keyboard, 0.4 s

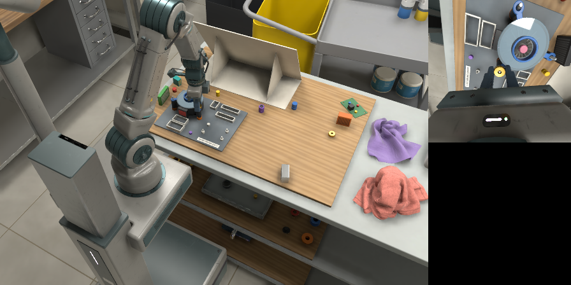R -97 1087 1093, 0 100 0, 14 0 99, 25. Base. Camera 1180, -3 77 64, 100 3 0

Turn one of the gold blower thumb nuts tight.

> e9 x15
